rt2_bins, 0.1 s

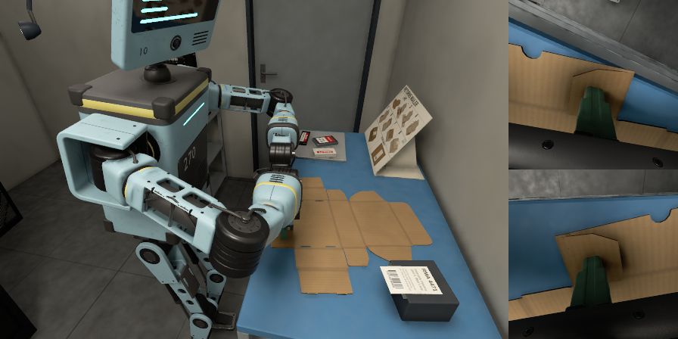R 370 -87 20, 0 -1 -100, -12 99 -1, 0. L 346 67 21, 0 0 -100, -12 99 0, 0. Base. Camera 408 -733 672, -16 83 -53, 99 16 -4

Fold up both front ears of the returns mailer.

0 128 128 136 128 128 128 255 129 129 135 128 128 128 254 128 128 128
